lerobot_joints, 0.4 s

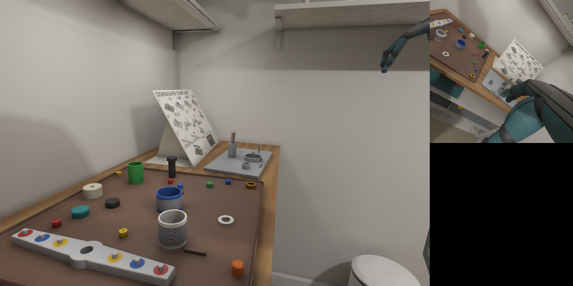R joints 65 -24 -2 104 33 85 -66, 245 -196 337, 0 0 -100, 100 0 0, 81, tips 13 -10 103, 18 89 104, 3 90 105. Torso joints 512. Base. Camera 318 510 283, 52 -82 -23, -84 -54 3
{"j1.pos": 65.3, "j2.pos": -24.3, "j3.pos": -2.5, "j4.pos": 104.0, "j5.pos": 33.0, "j6.pos": 85.3, "j7.pos": -66.0, "grip.pos": 100, "thumb_x.pos": 12.6, "thumb_y.pos": -10.3, "thumb_z.pos": 103.3, "index_x.pos": 17.8, "index_y.pos": 89.0, "index_z.pos": 104.3, "middle_x.pos": 3.4, "middle_y.pos": 89.6, "middle_z.pos": 105.3, "t1.pos": 512.1, "forward.pos": 0.0, "left.pos": 0.0, "turn_left.pos": 0.0}

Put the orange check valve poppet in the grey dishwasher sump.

{"j1.pos": 65.3, "j2.pos": -24.1, "j3.pos": -2.2, "j4.pos": 104.0, "j5.pos": 33.0, "j6.pos": 85.0, "j7.pos": -65.9, "grip.pos": 100, "thumb_x.pos": 12.6, "thumb_y.pos": -10.3, "thumb_z.pos": 103.3, "index_x.pos": 17.8, "index_y.pos": 89.0, "index_z.pos": 104.3, "middle_x.pos": 3.4, "middle_y.pos": 89.6, "middle_z.pos": 105.3, "t1.pos": 512.1, "forward.pos": 9.0, "left.pos": -3.7, "turn_left.pos": 0.7}
